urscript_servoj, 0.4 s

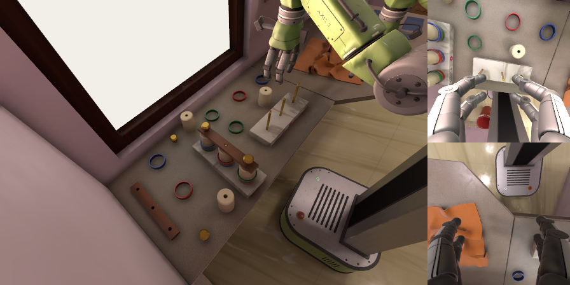R joints 2 -63 53 122 122 146 30, 232 -203 138, 0 0 -100, 0 100 0, 126, tips 18 -74 147, 18 74 147, -18 74 147, -18 -74 147. L joints -19 -29 87 59 107 162 -143, 429 76 212, 1 0 -100, 0 -100 0, 44, tips 18 30 146, 18 -30 146, -18 -30 146, -18 30 146. Torso joints 771. Base. Camera 256 596 603, 40 -43 -81, -81 -58 -9
servoj([0.0341, -1.1080, 0.9274, 2.1293, 2.1231, 2.5438, 0.5181]) # right
rq_move(0) # right
set_thumb([0.018, -0.074, 0.147]) # right
set_index([0.018, 0.074, 0.147]) # right
set_middle([-0.018, 0.074, 0.147]) # right
set_ring([-0.018, -0.074, 0.147]) # right
servoj([-0.3360, -0.5027, 1.5246, 1.0381, 1.8727, 2.8328, -2.5036]) # left
rq_move(166) # left
set_thumb([0.018, 0.030, 0.146]) # left
set_index([0.018, -0.030, 0.146]) # left
set_middle([-0.018, -0.030, 0.146]) # left
set_ring([-0.018, 0.030, 0.146]) # left
set_torso([0.771])
set_base([0.000, 0.000, 0.0000])

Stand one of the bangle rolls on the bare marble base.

servoj([0.0251, -1.1032, 0.9401, 2.1140, 2.1135, 2.5549, 0.5180]) # right
servoj([-0.3308, -0.4869, 1.5140, 1.0293, 1.8776, 2.8293, -2.5048]) # left
set_base([0.010, 0.003, -0.0238])
